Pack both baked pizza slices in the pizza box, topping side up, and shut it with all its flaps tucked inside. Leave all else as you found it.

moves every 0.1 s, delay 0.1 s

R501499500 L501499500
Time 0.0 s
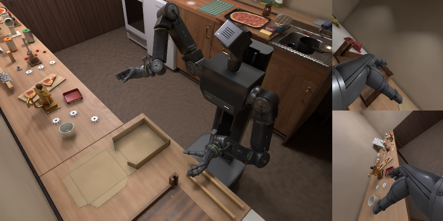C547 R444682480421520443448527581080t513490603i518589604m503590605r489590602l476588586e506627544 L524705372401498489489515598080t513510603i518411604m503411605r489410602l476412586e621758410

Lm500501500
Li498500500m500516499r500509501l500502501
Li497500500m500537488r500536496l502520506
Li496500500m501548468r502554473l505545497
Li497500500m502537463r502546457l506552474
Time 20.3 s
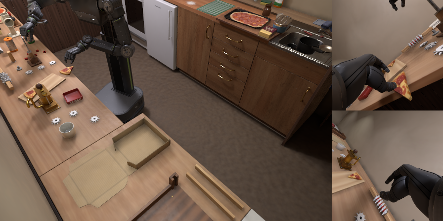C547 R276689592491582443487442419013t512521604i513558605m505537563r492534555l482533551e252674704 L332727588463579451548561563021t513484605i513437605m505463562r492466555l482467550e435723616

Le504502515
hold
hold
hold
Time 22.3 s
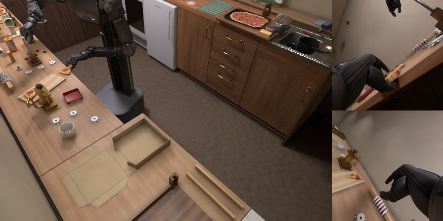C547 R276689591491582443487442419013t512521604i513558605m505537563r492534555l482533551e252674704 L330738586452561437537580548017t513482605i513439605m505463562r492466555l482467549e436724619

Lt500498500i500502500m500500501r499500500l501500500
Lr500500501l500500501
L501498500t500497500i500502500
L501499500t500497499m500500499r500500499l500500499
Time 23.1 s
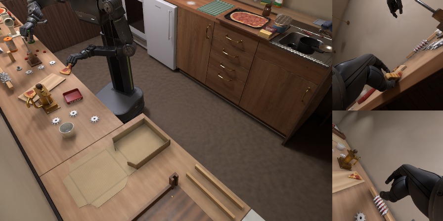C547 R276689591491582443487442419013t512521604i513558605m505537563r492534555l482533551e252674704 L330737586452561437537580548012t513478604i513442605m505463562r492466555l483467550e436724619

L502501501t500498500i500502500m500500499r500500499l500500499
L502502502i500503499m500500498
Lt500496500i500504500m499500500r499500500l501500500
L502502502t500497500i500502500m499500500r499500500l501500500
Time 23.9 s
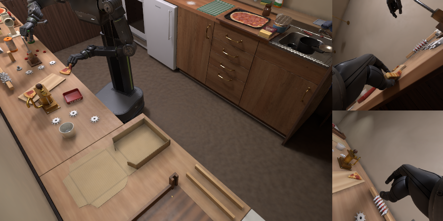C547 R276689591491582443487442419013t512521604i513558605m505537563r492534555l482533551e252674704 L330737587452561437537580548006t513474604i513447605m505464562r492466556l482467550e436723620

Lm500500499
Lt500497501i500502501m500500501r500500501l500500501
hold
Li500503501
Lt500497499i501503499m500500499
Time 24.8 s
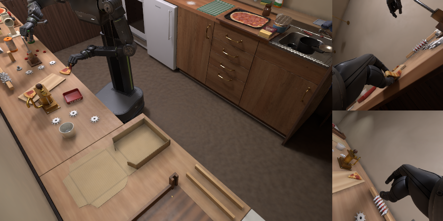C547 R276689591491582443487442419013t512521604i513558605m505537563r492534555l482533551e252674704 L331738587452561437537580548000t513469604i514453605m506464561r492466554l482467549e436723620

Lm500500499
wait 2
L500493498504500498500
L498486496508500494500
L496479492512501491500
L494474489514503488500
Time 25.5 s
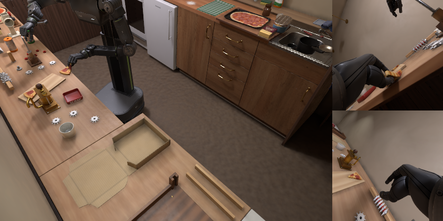C547 R276689591491582443487442419013t512521604i513558605m505537563r492534555l482533551e252674704 L330736586454565440539576552000t513469604i514453605m506464560r492466554l482467548e436724619

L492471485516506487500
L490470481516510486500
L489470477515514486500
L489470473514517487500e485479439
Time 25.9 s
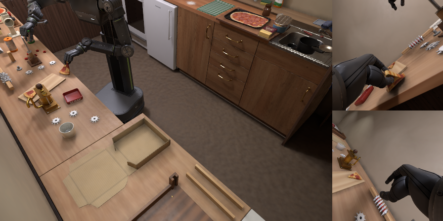C547 R276689592491582443487442419013t512521604i513558605m505537563r492534555l482533551e252674703 L328728581461580454552560561000t513469604i514453605m506464560r492466554l482467548e431722610

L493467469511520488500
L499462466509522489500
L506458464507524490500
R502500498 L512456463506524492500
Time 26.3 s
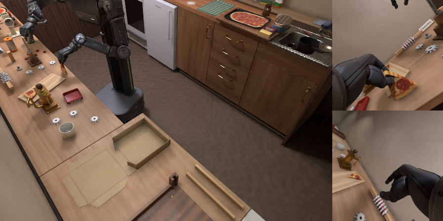C547 R276689591491582443487442419013t512521604i513558605m505537563r492534555l482533551e252674704 L325718571465589472572545554000t513469604i514453605m506464560r492466554l482467548e430712589

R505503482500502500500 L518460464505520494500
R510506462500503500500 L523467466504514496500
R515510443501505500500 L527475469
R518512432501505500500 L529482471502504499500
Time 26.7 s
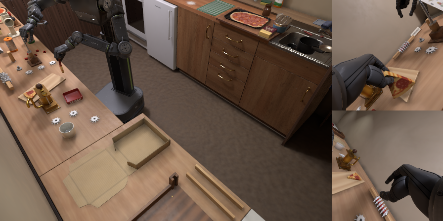C547 R277690585490582443485442420013t512521604i513558605m505537563r492534555l482533551e253683693 L331707561467593484584537539000t513469604i514453605m506464560r492466554l482467548e438697577

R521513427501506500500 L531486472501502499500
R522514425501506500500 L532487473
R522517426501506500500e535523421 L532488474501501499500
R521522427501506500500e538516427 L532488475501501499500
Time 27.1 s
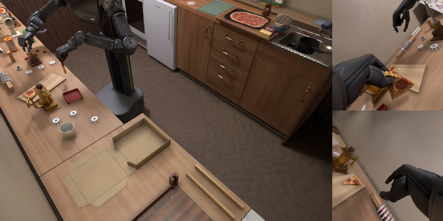C547 R283695562487583445480444420013t512521604i513558605m505537563r492534555l482533551e262695667 L340702552467593486585536538000t513469604i514453605m506464560r492466554l482467548e448689575

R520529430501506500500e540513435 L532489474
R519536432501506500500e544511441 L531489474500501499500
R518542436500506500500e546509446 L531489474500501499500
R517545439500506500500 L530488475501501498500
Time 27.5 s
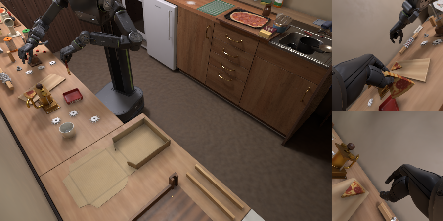C547 R288704540484584448475445420013t512521604i513558605m505537563r492534555l482533551e275699648 L350699543468594487586534537000t513469604i514453605m506464560r492466554l482467548e456681576

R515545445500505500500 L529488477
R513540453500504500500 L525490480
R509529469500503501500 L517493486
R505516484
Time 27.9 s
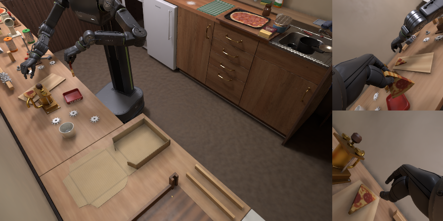C547 R292716524481584449471446421013t512521604i513558605m505537563r492534555l482533551e286699638 L358696537470594488587533537000t513469604i514453605m506464560r492466554l482467548e460676577

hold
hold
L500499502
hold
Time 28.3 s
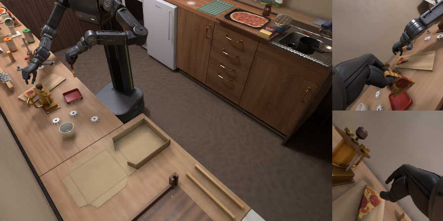C547 R294721520480584449470445422013t512521604i513558605m505537563r492534555l482533551e291699634 L361695534470594488587533537000t513469604i514453605m506464560r492466554l482467548e462675577

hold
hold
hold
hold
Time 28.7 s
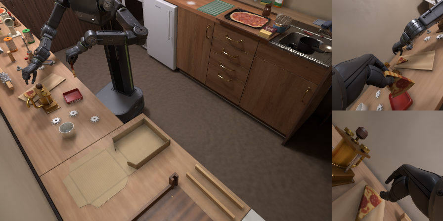C547 R294721520480584449470445422013t512521604i513558605m505537563r492534555l482533551e291699634 L361695534470594488587533537000t513469604i514453605m506464560r492466554l482467548e462675577

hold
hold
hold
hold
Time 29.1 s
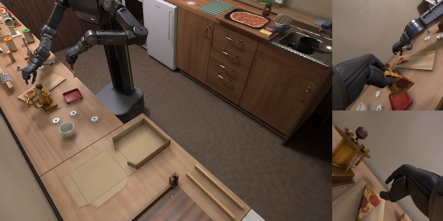C547 R294721520480584449470445422013t512521604i513558605m505537563r492534555l482533551e291699634 L361695534470594488587533537000t513469604i514453605m506464560r492466554l482467548e462675577

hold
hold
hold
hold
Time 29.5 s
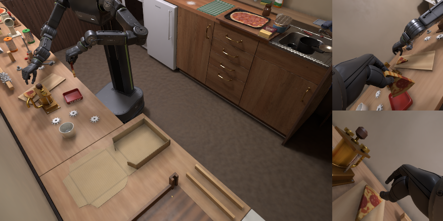C547 R294721520480584449470445422013t512521604i513558605m505537563r492534555l482533551e291699634 L361695534470594488587533537000t513469604i514453605m506464560r492466554l482467548e462675577

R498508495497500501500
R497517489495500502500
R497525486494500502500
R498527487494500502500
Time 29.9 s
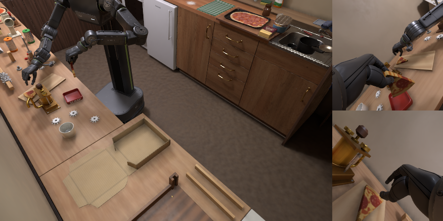C547 R293724517479582447470443424013t512521604i513558605m505537563r492534555l482533551e294700633 L361695535470594488587533537000t513469604i514453605m506464560r492466554l482467548e462675577

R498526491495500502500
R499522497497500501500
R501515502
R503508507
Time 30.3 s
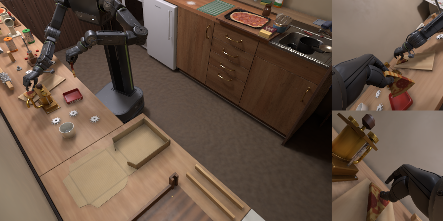C547 R292732514477579443471439427013t512521604i513558605m505537563r492534555l482533551e300701631 L361695534470594488587533537000t513469604i514453605m506464560r492466554l482467548e462675577

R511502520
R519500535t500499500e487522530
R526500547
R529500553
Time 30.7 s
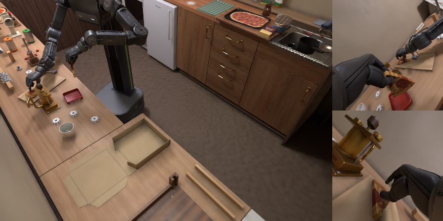C547 R296733520477579443471438427012t512522604i513558605m505537563r492534555l482533551e297706638 L361695534470594488587533537000t513469604i514453605m506464560r492466554l482467548e462675577

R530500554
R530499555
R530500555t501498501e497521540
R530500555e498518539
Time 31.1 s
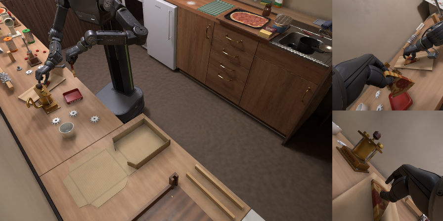C547 R305733537477579443471438427013t512522604i513558605m505537563r492534555l482533551e295715652 L361695534470594488587533537000t513469604i514453605m506464560r492466554l482467548e462675577

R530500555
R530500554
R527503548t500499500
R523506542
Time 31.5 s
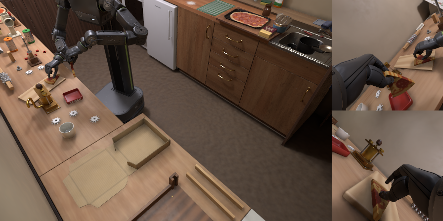C547 R314733553478579443471438427014t513521605i513558605m505537563r492534555l482533551e295720664 L361695535470594488587533537000t513469604i514453605m506464560r492466554l482467548e462675577

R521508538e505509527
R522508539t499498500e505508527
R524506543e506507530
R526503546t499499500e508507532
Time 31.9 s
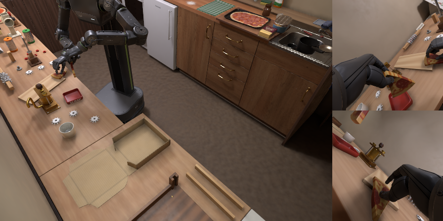C547 R321735566478579443472438427014t513521605i513558605m505537563r492534555l482533551e297723673 L361695534470594488587533537000t513469604i514453605m506464560r492466554l482467548e461675577

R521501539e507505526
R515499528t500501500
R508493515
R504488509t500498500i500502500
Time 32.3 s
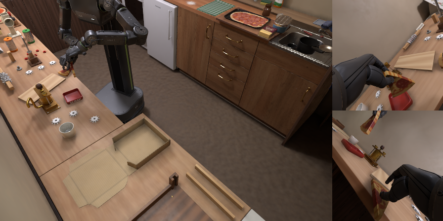C547 R328736577478579443472438427014t512521605i513558605m505537563r492534555l482533551e299724680 L361695535470594488587533537000t513469604i514453605m506464560r492466554l482467548e461675577

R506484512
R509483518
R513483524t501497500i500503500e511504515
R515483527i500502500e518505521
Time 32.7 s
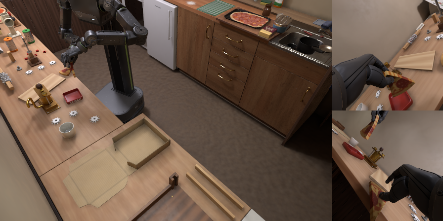C547 R330731581478579443472439426017t512519605i513559605m505537563r492534555l482533551e300724683 L361695534470594488587533537000t513469604i514453605m506464560r492466554l482467548e461675577

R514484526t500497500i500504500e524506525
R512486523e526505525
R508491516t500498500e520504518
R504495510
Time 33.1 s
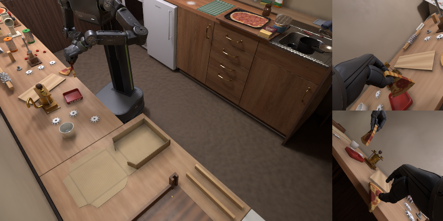C547 R334726588478579443472439426021t513516605i513563605m505537563r492534555l482533551e307726690 L361695535470594488587533537000t513469604i514453605m506464560r492466554l482467548e461675577

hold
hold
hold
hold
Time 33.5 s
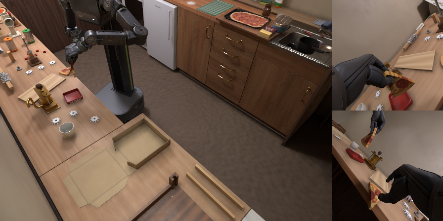C547 R335726590478579443472439426022t513515605i513564605m505537563r492534555l482533551e308726691 L361695534470594488587533537000t513469604i514453605m506464560r492466554l482467548e461675577

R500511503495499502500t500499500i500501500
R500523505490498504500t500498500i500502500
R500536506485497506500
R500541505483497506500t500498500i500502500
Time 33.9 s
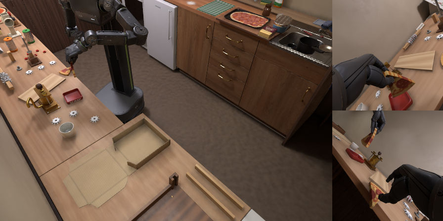C547 R335729590476575438474434430024t513514605i513565605m505537563r492534555l482533551e307726695 L361695534470594488587533537000t513469604i514453605m506464560r492466554l482467548e461675577

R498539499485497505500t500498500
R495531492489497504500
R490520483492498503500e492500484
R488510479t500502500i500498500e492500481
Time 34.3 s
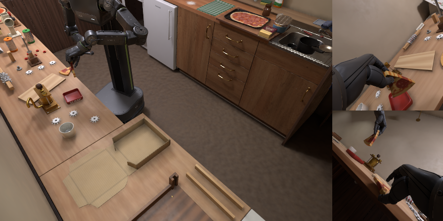C547 R334740589474563426479422441026t512512605i513566605m505537563r492534555l482533551e305725695 L361695535470594488587533537000t513469604i514453605m506464560r492466554l482467548e461675577

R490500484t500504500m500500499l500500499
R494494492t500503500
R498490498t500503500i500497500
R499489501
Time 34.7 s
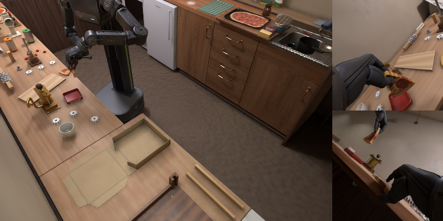C547 R331741584474560425481420443023t513515605i513564605m505537562r492534555l482533550e303725692 L361695534470594488587533537000t513469604i514453605m506464560r492466554l482467548e461675577

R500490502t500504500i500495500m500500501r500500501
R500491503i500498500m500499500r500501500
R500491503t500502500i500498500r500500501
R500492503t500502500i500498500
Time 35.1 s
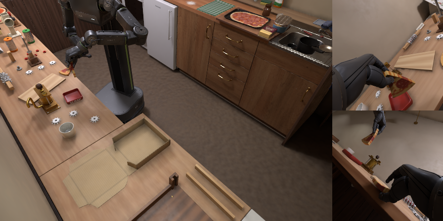C547 R331738584474560425480420443017t513518605i513561605m505537562r492534555l482533550e303725692 L361695534470594488587533537000t513469604i514453605m506464560r492466554l482467548e461675577

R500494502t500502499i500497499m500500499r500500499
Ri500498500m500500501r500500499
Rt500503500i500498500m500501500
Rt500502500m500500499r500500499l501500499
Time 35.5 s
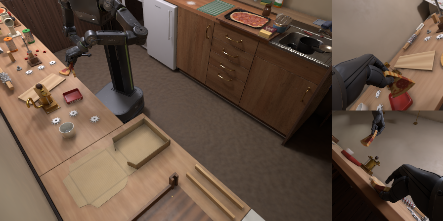C547 R331736584474560425480420443014t513520604i513558605m505536562r492534555l482533550e303725692 L361695535470594488587533537000t513469604i514453605m506464560r492466554l482467548e461675577

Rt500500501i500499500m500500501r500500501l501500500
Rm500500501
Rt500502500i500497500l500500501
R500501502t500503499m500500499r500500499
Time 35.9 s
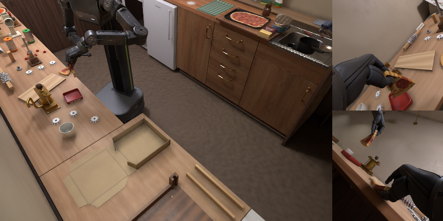C547 R331736584474560425480420443013t513521605i513557605m505536562r492534555l482533549e303725692 L361695534470594488587533537000t513469604i514453605m506464560r492466554l482467548e461675577

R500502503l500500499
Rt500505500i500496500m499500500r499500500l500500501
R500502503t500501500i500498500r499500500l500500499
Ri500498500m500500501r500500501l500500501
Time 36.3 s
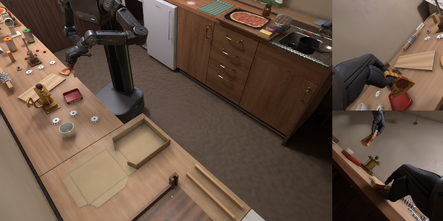C547 R331737585474560425481420443007t513525604i513554605m505536562r491534555l482533550e303725693 L361695534470594488587533537000t513469604i514453605m506464560r492466554l482467548e461675577

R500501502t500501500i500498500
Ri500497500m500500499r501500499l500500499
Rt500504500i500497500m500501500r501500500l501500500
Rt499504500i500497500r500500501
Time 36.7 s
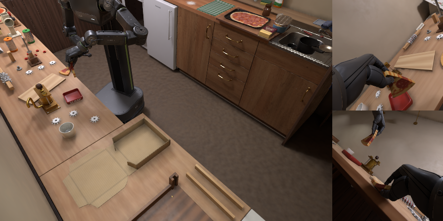C547 R332737585474560425480420443005t513526604i513551606m505536562r492534555l482533550e303725693 L361695534470594488587533537000t513469604i514453605m506464560r492466554l482467548e461675577

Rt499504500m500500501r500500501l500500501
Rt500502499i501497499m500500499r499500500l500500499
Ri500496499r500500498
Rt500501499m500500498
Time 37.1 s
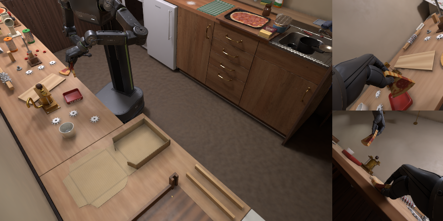C547 R332737585474560425481420443001t512529604i514548605m505537562r492534555l482533550e303725693 L361695534470594488587533537000t513469604i514453605m506464560r492466554l482467548e461675577

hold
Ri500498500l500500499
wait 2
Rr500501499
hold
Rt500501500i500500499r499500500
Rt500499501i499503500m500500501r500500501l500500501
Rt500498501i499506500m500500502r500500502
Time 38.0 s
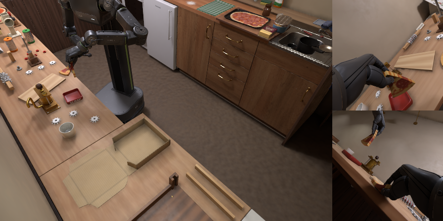C547 R332737585474560425480420443000t512529604i514546605m505537560r492534553l482533548e303725693 L361695534470594488587533537000t513469604i514453605m506464560r492466554l482467548e461675577

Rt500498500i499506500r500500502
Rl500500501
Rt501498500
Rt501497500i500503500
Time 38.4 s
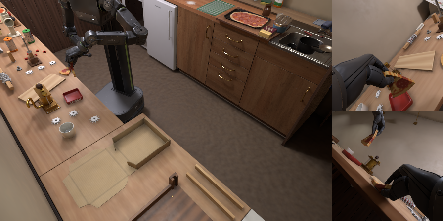C547 R332737585474560425480420443005t512526604i513552605m505537562r492534555l482533550e303725693 L361695534470594488587533537000t513469604i514453605m506464560r492466554l482467548e461675577

R499500500t500496500i500504500
R499503500t500496500i500504500
R499505500
R500507500t500496500i500504500
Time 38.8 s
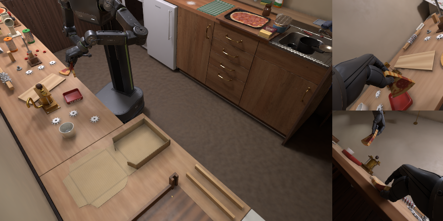C547 R331738584474560425480420443011t513522604i513556605m505537562r492534555l482533550e303725693 L361695534470594488587533537000t513469604i514453605m506464560r492466554l482467548e461675577

R500508501
R498506502
R496503503t500500501i499500500
R495497503t500501500
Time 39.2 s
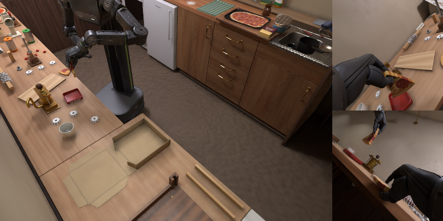C547 R331740584474560425480420443016t513519604i513559605m505537562r492534555l482533550e303725692 L361695534470594488587533537000t513469604i514453605m506464560r492466554l482467548e461675577

R496492502t500502500i500499500
R498489502t500504499i500498500
R499488501m500500499r500500499l501500499
R500492502t500503500i500496500m500499500r500499500l501500500
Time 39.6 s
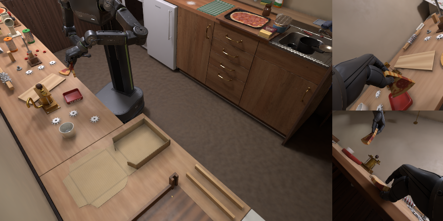C547 R330738585474560425481420443013t513522604i513558605m505537562r492534555l482533550e302725693 L361695535470594488587533537000t513469604i514453605m506464560r492466554l482467548e461675577

R500496502t500501500i500499500m500500499r500500499
R500500503i500499500m500500501r500500501l500500501
R500501503t500501500i500498500
Ri500498500m500501500r500500499l500501500
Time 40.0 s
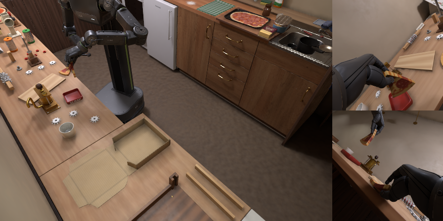C547 R330737585474560425480420443010t513523604i513556605m505536562r492534556l482533550e302725694 L361695534470594488587533537000t513469604i514453605m506464560r492466554l482467548e461675577

Ri500499500m500500501r500500499l500500501
Rt500504500i500496500r500500499l501500500
Rr500500501l500499500
Ri500496500
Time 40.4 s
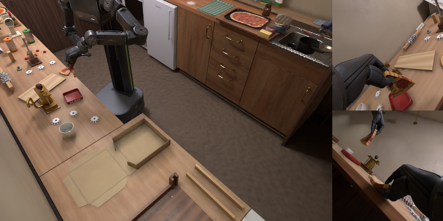C547 R330737585474560425480420443005t513526604i513553605m505536563r492534555l482533550e302725694 L361695534470594488587533537000t513469604i514453605m506464560r492466554l482467548e461675577

Rt500504500i501496500m500500499
Rt500501500i500498500
Rt500501500m500500498r500500499l500501499
Rt500501500i500498500r500500498
Rm500500498
Rl501500499
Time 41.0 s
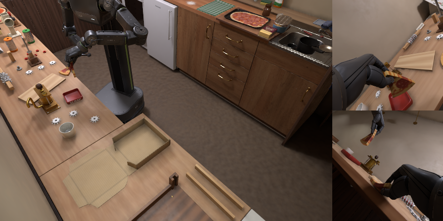C547 R330737585474560425481420443001t513529604i513548606m505536560r492534554l482533549e302725694 L361695534470594488587533537000t513469604i514453605m506464560r492466554l482467548e461675577

Rt500502499i501498499
Rt500503499i500498499
hold
hold
R499493499504500498500
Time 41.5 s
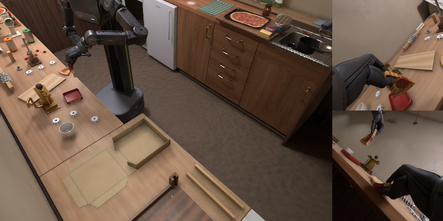C547 R330737585474560425481420443000t513530604i513547605m505536560r492534554l482533548e302725694 L361695534470594488587533537000t513469604i514453605m506464560r492466554l482467548e461675577

R497486496509500497500
R495479492514499495500
R493474489518497494500e492499481
R491471485520494493500e483497471
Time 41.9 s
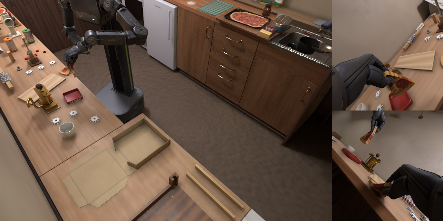C547 R329733583477570433477429433000t513531604i514547605m505536560r492534554l482533548e302725691 L361695535470594488587533537000t513469604i514453605m506464560r492466554l482467548e461675577

R489470482521490493500
R486470479521486495500
R484469477519482496500
R480464476516479497500
